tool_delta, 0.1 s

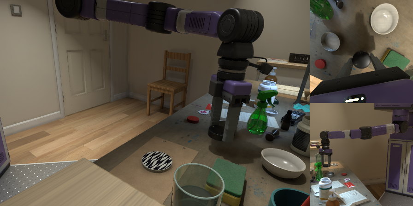R 191 232 459, 1 100 -1, 19 -1 -98, 62. Camera 292, 2 33 94, 100 -6 0

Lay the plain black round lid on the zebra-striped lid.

R455510486501499500490
